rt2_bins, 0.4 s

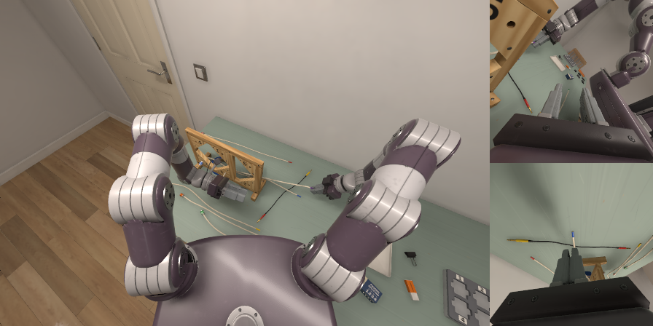R 384 -317 101, 26 47 -85, -90 44 -3, 5. L 305 8 214, -32 -93 -15, -77 16 62, 36. Base. Head 0 54. Camera 16 -1 820, 59 0 -81, 0 -100 0

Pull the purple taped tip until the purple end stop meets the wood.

0 81 56 126 115 137 86 255 128 128 128 128 128 128 158 128 128 128 128 128
